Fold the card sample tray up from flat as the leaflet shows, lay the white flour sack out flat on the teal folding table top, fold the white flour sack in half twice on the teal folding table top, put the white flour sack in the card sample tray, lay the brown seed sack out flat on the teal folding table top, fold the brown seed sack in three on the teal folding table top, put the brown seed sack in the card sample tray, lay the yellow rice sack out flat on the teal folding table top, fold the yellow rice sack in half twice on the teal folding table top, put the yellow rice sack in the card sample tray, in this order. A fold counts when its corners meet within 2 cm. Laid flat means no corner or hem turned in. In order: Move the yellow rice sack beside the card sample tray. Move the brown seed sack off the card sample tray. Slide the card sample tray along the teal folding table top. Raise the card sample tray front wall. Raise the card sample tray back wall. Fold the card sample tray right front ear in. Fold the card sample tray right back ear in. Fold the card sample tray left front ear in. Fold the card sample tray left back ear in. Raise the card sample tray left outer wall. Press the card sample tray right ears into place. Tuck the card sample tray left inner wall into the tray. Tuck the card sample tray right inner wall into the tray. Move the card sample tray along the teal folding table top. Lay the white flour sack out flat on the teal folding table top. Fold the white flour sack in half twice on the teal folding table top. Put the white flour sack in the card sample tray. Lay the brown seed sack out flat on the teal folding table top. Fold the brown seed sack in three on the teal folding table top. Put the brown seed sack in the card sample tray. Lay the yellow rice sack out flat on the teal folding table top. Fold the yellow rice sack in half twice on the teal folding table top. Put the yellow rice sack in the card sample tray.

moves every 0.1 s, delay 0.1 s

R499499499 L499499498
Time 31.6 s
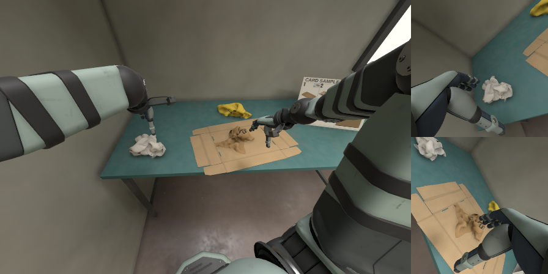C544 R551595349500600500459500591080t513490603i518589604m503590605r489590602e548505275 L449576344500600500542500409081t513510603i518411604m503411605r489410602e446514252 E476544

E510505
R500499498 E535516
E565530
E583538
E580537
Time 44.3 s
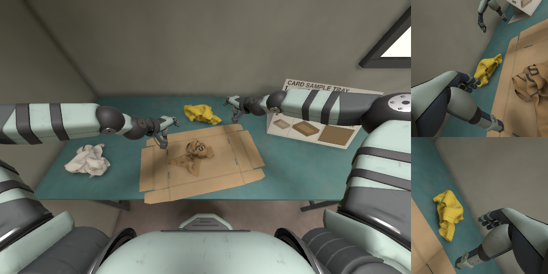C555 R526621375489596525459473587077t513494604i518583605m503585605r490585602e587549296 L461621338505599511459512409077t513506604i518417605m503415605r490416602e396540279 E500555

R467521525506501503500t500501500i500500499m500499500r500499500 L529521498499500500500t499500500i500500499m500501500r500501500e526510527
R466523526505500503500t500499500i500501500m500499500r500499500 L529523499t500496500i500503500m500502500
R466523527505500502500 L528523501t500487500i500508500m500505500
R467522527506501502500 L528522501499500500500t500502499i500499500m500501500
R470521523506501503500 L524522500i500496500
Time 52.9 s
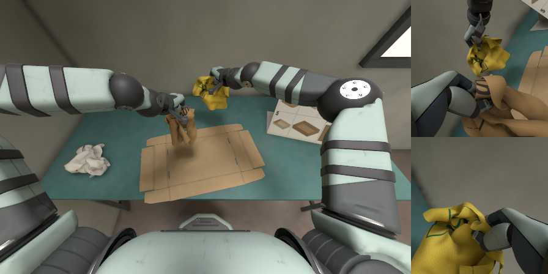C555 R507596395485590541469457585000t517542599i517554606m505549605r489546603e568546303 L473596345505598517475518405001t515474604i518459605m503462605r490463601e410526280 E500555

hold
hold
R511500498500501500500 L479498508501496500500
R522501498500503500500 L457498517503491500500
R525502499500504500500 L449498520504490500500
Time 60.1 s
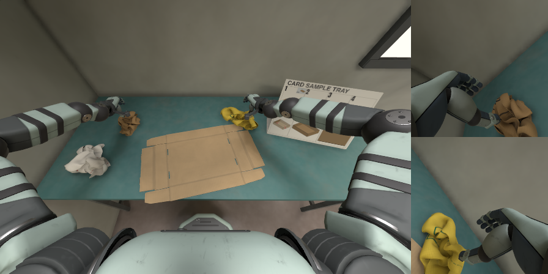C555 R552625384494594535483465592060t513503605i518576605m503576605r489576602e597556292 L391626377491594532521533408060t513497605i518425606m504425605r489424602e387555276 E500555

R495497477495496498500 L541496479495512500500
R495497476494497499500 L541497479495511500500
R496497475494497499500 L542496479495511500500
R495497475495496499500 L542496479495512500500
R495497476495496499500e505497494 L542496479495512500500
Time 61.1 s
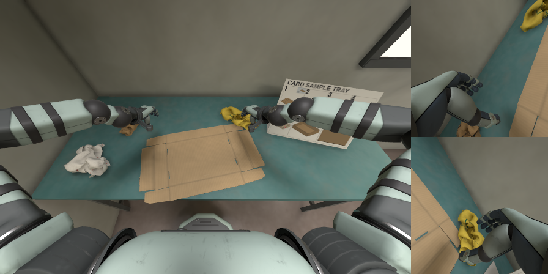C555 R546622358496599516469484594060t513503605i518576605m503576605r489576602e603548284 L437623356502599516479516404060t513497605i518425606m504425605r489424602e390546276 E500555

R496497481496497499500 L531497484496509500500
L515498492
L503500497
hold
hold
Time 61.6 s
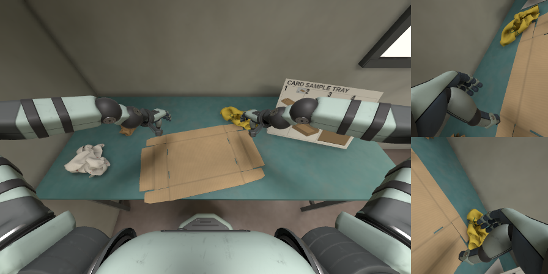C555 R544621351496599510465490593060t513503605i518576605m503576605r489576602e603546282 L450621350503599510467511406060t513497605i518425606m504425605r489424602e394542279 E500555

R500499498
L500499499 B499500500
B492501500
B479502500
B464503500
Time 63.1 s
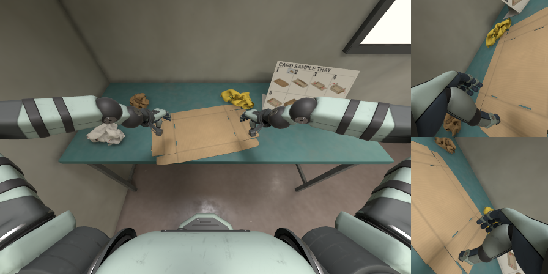C555 R545621352497599510465490593060t513503605i518576605m503576605r489576602e603546284 L450621351503599510467511406060t513497605i518425606m504425605r489424602e395542282 E500555

hold
hold
hold
hold
hold
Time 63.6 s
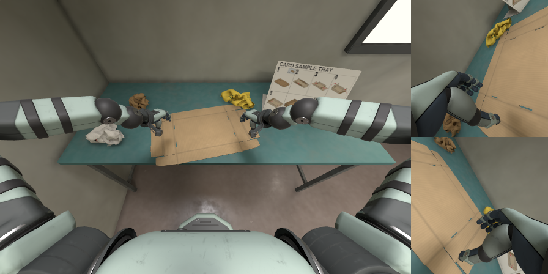C555 R544621350496599510465490593060t513503605i518576605m503576605r489576602e604546282 L450621349503599510467511406060t513497605i518425606m504425605r489424602e394542279 E500555

hold
hold
R496505512499501500500t500501500i500498500m500498500r500498500 L502505501499499500500t500498500m500502500r500502500
R492511526t500504500i500495500m500494500r500495500 L504511503498499501500t500494500i500504500m500505500r500505500
R490515533498501499500t500508500i500495500m500495500r500491500 L505515505498499501500t500491500i500507500r500505500
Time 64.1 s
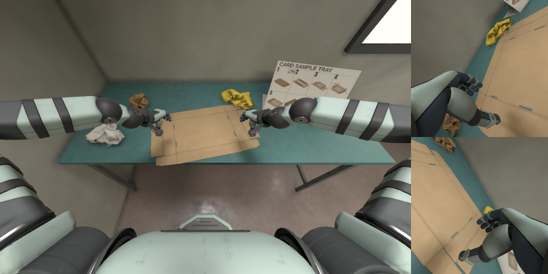C555 R544622353497600509466490593060t513503605i518575605m503575605r489576602e602546284 L450622350503599509468510406060t513497605i518425606m504425605r489424602e395542281 E500555

R491516533498502499500t500509500i500495500m500495500r500495500 L505515506498499500500t500495500i500509500m500505500r500505500
R491515532498502499500t500503500i500495500m500495500r500495500 L504514505498499500500t500496500i500503500m500505500r500505500
R491512528t500503500i500495500m500495500 L504512503498498501500t499500500m500501500r500505500
R494506516500501500500t500504500i500497500m500499500 L503506501t500489499i500505499m500503500r500503500
R499501504t501517497i500491499m500496499 Lt500499500i500502500m500501500r500501500
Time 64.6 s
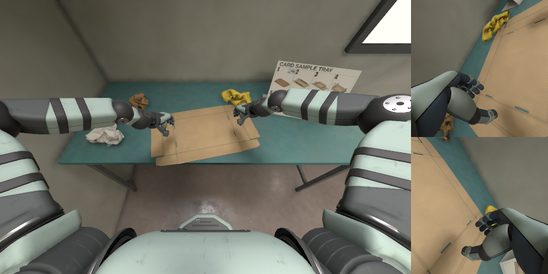C555 R539631370498600505468495595043t513511605i518567605m503567605r489567602e588550296 L453631353502600505470505405045t513489605i518432606m504432605r489433602e401545286 E500555

Rt500501500i500499500m500499500 Lt500497500i500503500m500502500
Ri500502500 L500499498t500503500i500499500
hold
Ri500502500
R501501500 L500500500
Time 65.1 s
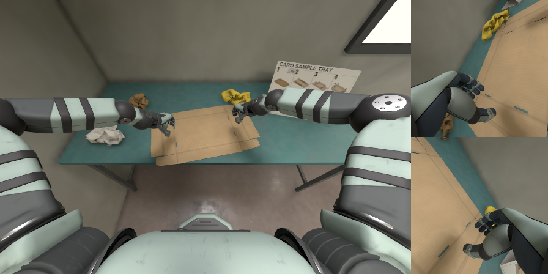C555 R538631372498600505469494595038t513514605i518565605m504565605r489567602e586551297 L453631353502600505470505405040t513487604i518435605m504434605r489434602e401545287 E500555

R501501501
L500500499
hold
hold
hold
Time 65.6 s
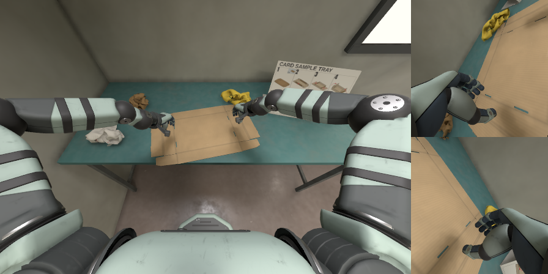C555 R539631372498600505469494595039t513513605i518566605m504565605r489567602e586551298 L453631353502600505470505405041t513487604i518434605m504434605r489434602e401545287 E500555

R494518499497500499500 L506518502497500501500
R488537500494500498500 L513537505495500502500
R486546502493500498500e475529519 L515546507494500502500
R486543502494500498500e477529515 L514543507494500502500
R489535499496499499500 L511535503495500501500
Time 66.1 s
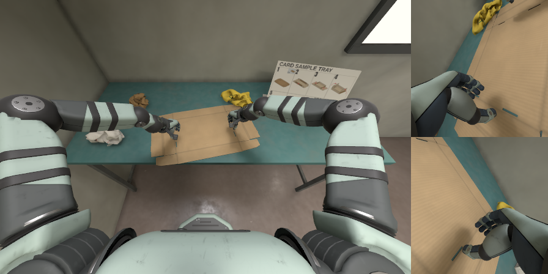C555 R534647373501600497469504595039t513513605i518566605m504565605r489567602e579558303 L457647355499600497470497405041t513487604i518434605m504434605r489434602e409551295 E500555

R493526497498500499500 L508526500
R497519497 L504520499
R499516498500500500500 L501516499500500501500
R500515500 L500514500
R500514499 L500513499500500500500
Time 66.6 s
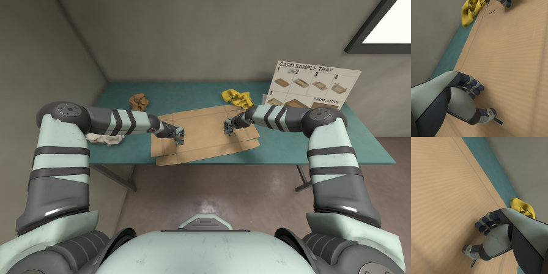C555 R531660372502600493468507595039t513513605i518566605m504565605r489567602e573568306 L460660356497600493470493405041t513487604i518434605m504434605r489434602e416561301 E500555

R501508498 L500508499e499511501
hold
Ri500502501m500502501
Ri500503501
Rm500503501 Li500498501
R501509497 L499508498
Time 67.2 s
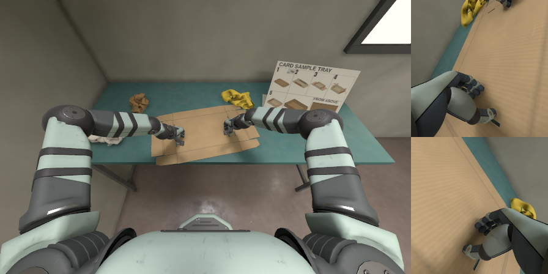C555 R531661374501600495468505595038t513513605i517564605m503564605r489567602e572570308 L460662358498600495470495405039t513487604i518436605m503435605r489434602e416564303 E500555

R502510495i501504501m500504501 L499510497i500497501
R502510485i501505501 L499510491
R503510474m500504501 L498510484i500495501
R502510466 L498510478m500499501
R503510462m500497501 L498510476i502500500
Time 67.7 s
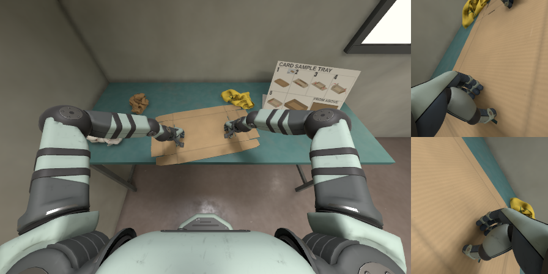C555 R532661369501600497469503595046t513513605i518572606m503571605r489567602e575568306 L460662355499600497471497404044t513487604i516429605m504433605r489434602e414563302 E500555

R504510462i500494501m500494501e515501494 L499510475i502506500
R504510464i500492500m500493501 L498510476i502508500m500502501
R504510464i500492500 L498510477i501509500m499503501
R504510464i500491499m501492500 L498510477i501510500
R504510464i500493499m501491500 L497510477i501511500
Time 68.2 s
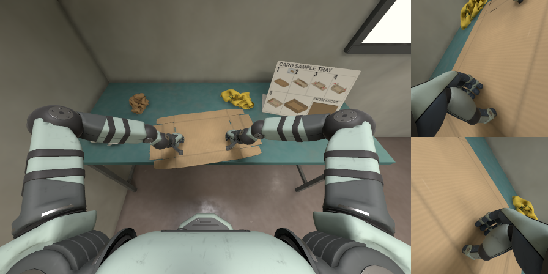C555 R532661353501600497469503595043t513513605i518567606m502571606r489567602e583565303 L460662346499600497470497405044t513487604i518429605m503433605r489434602e411562300 E500555

R503510464m501490500 L497510477i501510500m500502501
R503509464m501490500 L497510477i500510499
R503509463m501490500 L497510476i500510499
R504509464i499500500e508505496 L497510477
R504508466i499500500e508506496 L497510478
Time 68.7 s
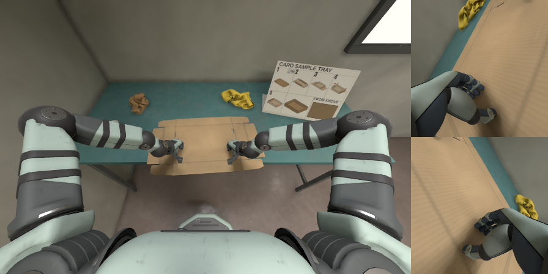C555 R532662337501600497468503595038t513513605i518564605m504563605r489567602e588564300 L461662337499600497470497405039t513487604i518436605m503435605r489434602e409561298 E500555

R503508477i500497500 L497510484
Ri500493500m500504500 Li499501500
R502508493i501490500m499506500 Li499499500
Ri501489500 Li499498500
R502508492i501487500m499504501 L497509492496500501500i500496501m501504502
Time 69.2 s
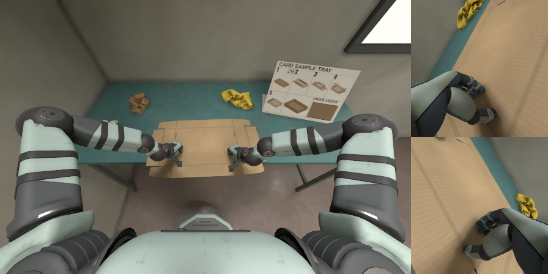C555 R533662331501600497469504595042t513513605i517572605m504563605r489567602e591565298 L461662334499600497470497405038t513487604i518441605m503432605r489434602e408561298 E500555

R500508481i501486500 L496509487i500495501
R498508470i501484499m500503500 L494510482i500495501m501505502
R496509464i501486499 L493510479i500496500m501507501
R496508465 L493510480i500496500m500508501e493508497
R498508476m501499501 L495510486m500509501e495507498
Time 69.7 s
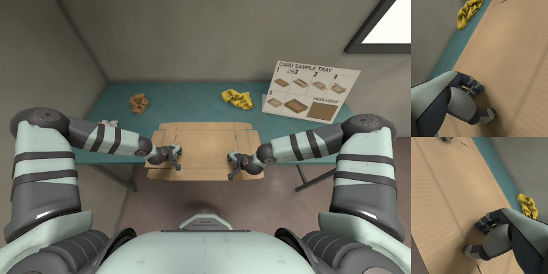C555 R531662321501600497469503595040t513513605i518564605m503568605r489567602e591565299 L460662330499600497470497405042t513487604i518435605m504430605r489434602e406561297 E500555

Li500498500m500509501e500505501
Ri500495500 Lm500509501
Ri499498500m501499501
R502506494i499500500m501499501 L496508493
R502496494i499501500 L496498493m500507500
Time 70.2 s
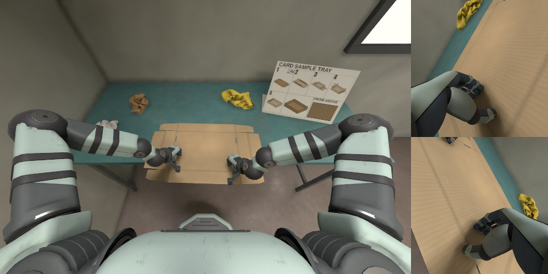C555 R530662318501600496469504595037t513513605i518559605m503567605r489567602e590565299 L459662328499600497470497405041t513487604i518433605m504434606r489434602e404562296 E500555

R502483495i499502500m501498501 L496486494i500501500
R503474504500500500500i500505500m500498500 L497475501499500500500m499503499
R506472512502500500500i500505500m499499500e511481489 L497471507501500500500m499496500
R510474522503500501500i500504500 L495474514503500499500i500501500m500494500
R513477530503500501500 L494476519504500499500
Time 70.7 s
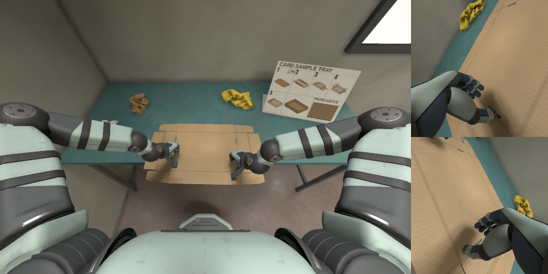C555 R533651320502600496468504595039t513513605i517564605m504565606r489567602e593558296 L458652329498600495470495405039t513487604i518434605m503438605r489434602e403554293 E500555

R514478534504500501500 L493477522504500499500
R513478534505500501500 L493477522504500498500
R513478534505500502500 L493478521505500498500
R512479531504500502500 L493479519505500499500
R508487518 L496487511
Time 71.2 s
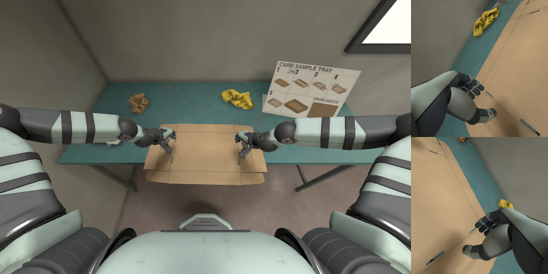C555 R540639339499600503468496595039t513513605i517565605m503565606r489567602e600552288 L454640341501600504470504405040t513487604i518434605m504435605r489434602e399548287 E500555

R503495505501500500500
L500500499
L500500499
R500500499
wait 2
L501500498
hold
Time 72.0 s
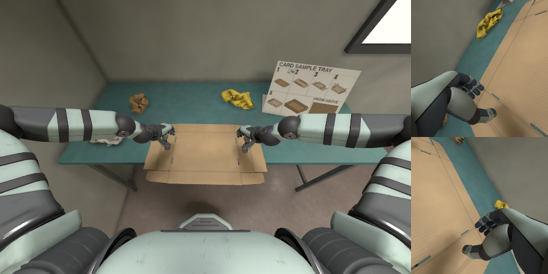C555 R542637342498600505468495595039t513513605i517565605m503565606r489567602e601551287 L453638343501600505470505405040t513487604i518434605m504435605r489434602e398547286 E500555

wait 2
Rt500499500i500502501m500500499
Rt499494500i499508501m500492496r500495498
Rt500486501i498515501m501480484r501481490
Rt500480499i496519498m501475469r502468470
Rt500483497i496515497m501481467r502474463
Rt500489498m501492475r501488466
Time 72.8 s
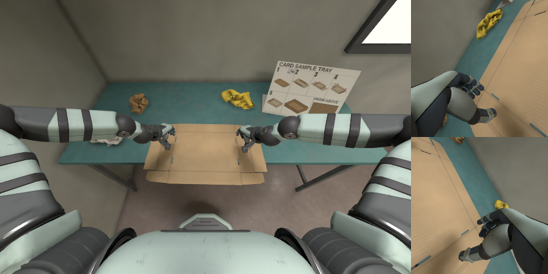C555 R542637342498600505468495595050t513500606i515580606m504545588r490545590e601551287 L453638343501600505470505405040t513487604i518434605m504435605r489434602e399547286 E500555

hold
Rr500500493
Rm500500498r500500498
hold
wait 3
R499500496501499500500t500502501i500499501 L501500502
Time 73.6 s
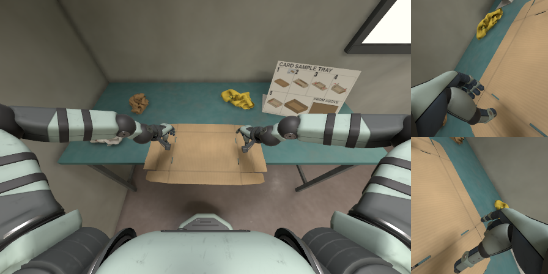C555 R542637342498600505468495595061t513489603i512589604m505537563r491533556e601551287 L453638343501600505470505405040t513487604i518434605m504435605r489434602e399547286 E500555

R493505481505493503500t500506502i500491499 L508505516t500503500i500497500m500496500r500497500
R487511464508488506500t500508501i500487495e526527481 L516509530501499499500t500507500i500493500m500493500r500493500e523513522
R485513457509486508500t500509496i500487490 L521511537t500510500i500490500m500490500r500490500
R485512457509485508500t500510490i500490488 L521511538t500511500i500489500m500489500r500489500
R484512457510485508500t500510487i500497494 L520511539502500500500t500512500i500489500m500489500r500489500
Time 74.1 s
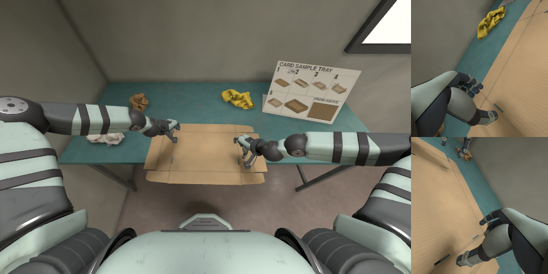C555 R537641330490599513455484588045t513498604i513574599m505537563r491533556e610560280 L459641354502600505471506404053t513493604i518428606m504428606r489427602e407551294 E500555

R484512457510485508500t500509489i500496496 L519511538502499500500t500511500i500492500m500489500r500489500
R484512458510485508500t500507500i501493498m500500499r500501499 L519512538t500510499i500490499m500489500r500490500
R484512459511485508500t500499500i500499499m500499500 L519512538501499499500
R485512460511485507500t500501498i500501500 L519511537502499499500
R486514462510485507500i500502500 L518511535
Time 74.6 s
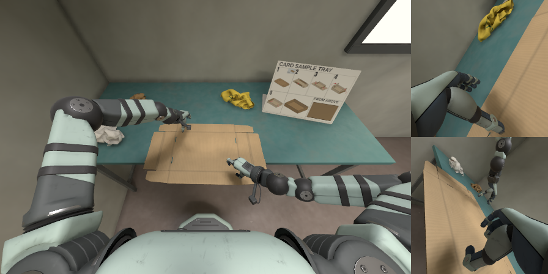C555 R528648307471592525436462567028t513510594i513566591m505537562r491534555e618579268 L469648376502600507472507404081t512509604i518412604m503411606r489411602e425560305 E500555

R489519473507489506500 L513512526
R492524484505494503500 L507514515
R495528494 L501515507
R497528500 L499515501
R499522505 L498513499
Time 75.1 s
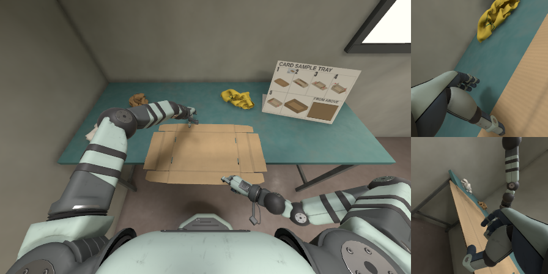C555 R522660295460587530430450550028t513511590i513568591m505536563r491534555e614591270 L475656389502600508473508404081t512510603i518411604m503410606r489410602e438572308 E500555

R500514510 L499510499
R500507513 L500510498
R500502515500500500500 L499508499
R499500516 L499508499
R499499515e499496504 L499508498
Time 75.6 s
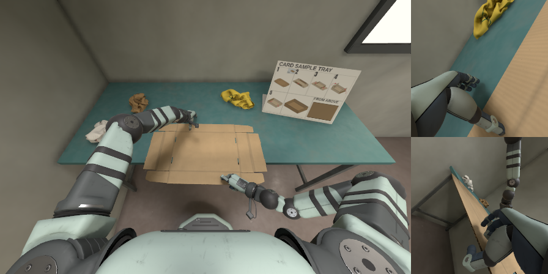C555 R523667301459586530430450550028t513511590i513568591m505536563r491534555e610594274 L475662389502600508473509404081t512511603i518411604m503410606r489410602e440577308 E500555

R500499509 L498508497
R499499504500500500500
Lt502499500
L498508497t503499500
R499496502
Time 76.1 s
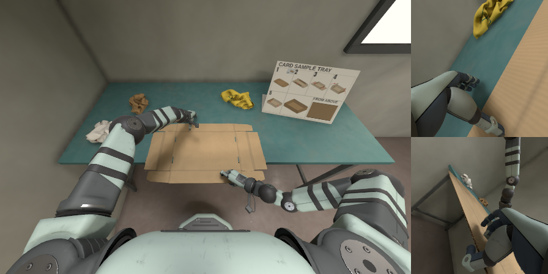C555 R523667305459587529430450551028t514511591i513568591m505536563r491534555e610593276 L475662390502600508473508404081t511511603i518411604m503410606r489410602e441579309 E500555

R499480505500500499500t498501500 Lt503498501
R498463507499499498500
R498456507498499497500 Lt503498501
R498455508498499497500
R498455511498499497500
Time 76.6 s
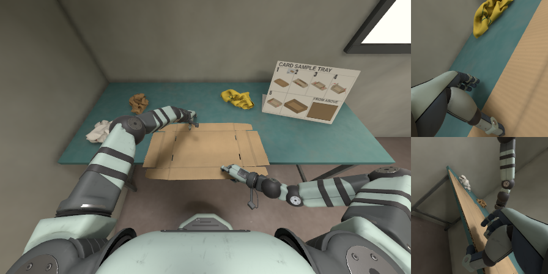C555 R523655307461588528429452552028t514511591i513568591m505536563r491534555e614584274 L475662390502600507473508404081t512511603i518411604m503410606r489410602e441579309 E500555

R499455514498500496500e508471489
R499457516498500496500 L499509496t504498500
R499459518498499496500t498501499
R499461521498499496500
R499462525498500496500
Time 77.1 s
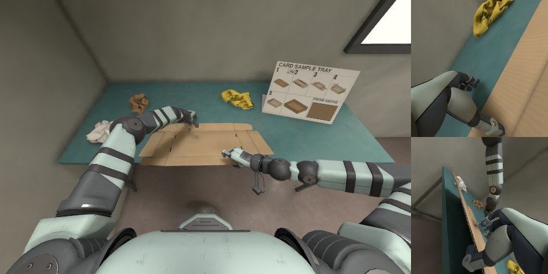C555 R523632315466591524426459553028t513511591i513568591m505536563r491534555e617569269 L475662390502600507473508404081t512511603i518411604m503410606r489410602e441579309 E500555

R500463527498500497500 Lt504497501
R500468523498500497500 Lt504497501
R499495503499500499500 Lt504496501
R498524481501500502500t499500500 Lt504495501
R499537471503500504500 Lt504494501
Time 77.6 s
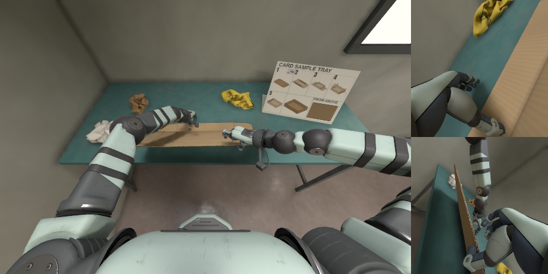C555 R523618325470593521425463555027t512512590i513568591m505536563r491534555e615557271 L475662390502600507473507404081t513510603i518411604m503410606r489410602e442579308 E500555

R499540473503500504500 Lt504495501
R499543477502500503500 Lt504497500
R499545481502500503500
R499547484503500504500t501500500
R499547487503500504500
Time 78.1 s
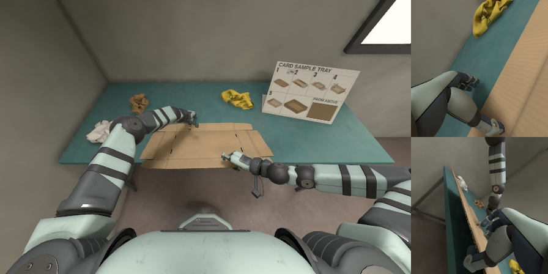C555 R523641311465590525427457553028t512511590i513568591m505536563r491534555e617574271 L475662390502600507473507404081t513509602i518411604m503410606r489410602e441579309 E500555

R499542492502500503500 Lt504497501
R499537496502500503500
R499531498e490526506
R499525499501500502500
R499514500t499500500
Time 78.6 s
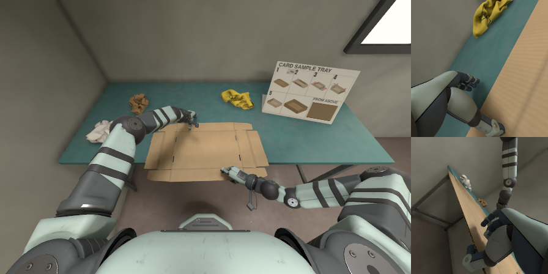C555 R523663307460587529429451551028t513511590i513568591m505536563r491534555e611590276 L475662390502600507473507404081t513511602i518411604m503410606r489410602e441578309 E500555

hold
hold
hold
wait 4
L500492494
L501477489502503500500e482475500
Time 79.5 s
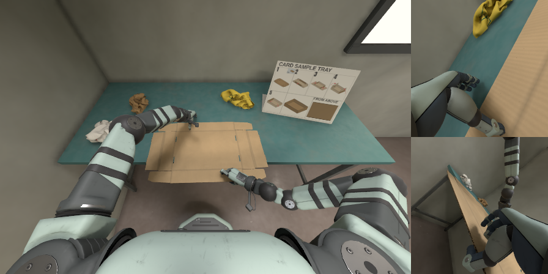C555 R523666307459586529430450550028t513511591i513568591m505536563r491534555e610592277 L475662390502600507473507404081t513510602i518411604m503410606r489410602e441578309 E500555

L503475477502511500500t501500500e473472498
L505486461500520500500t497503500e469477495
L506494454499525501500
L507498452498526502500t497502500
L507500452497526502500
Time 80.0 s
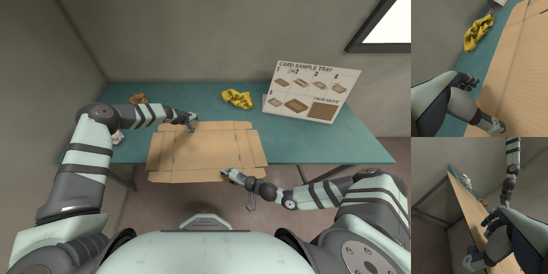C555 R523666306459586529430450550028t513511591i513568591m505536563r491534555e611592276 L478654375502600506449507414081t514510603i518411604m503410606r489410602e428565306 E500555

L507500451497526501500
R499500499 L508500451498526501500
L507501453498525502500e493493497
L505505463498519502500
L503510477499512501500
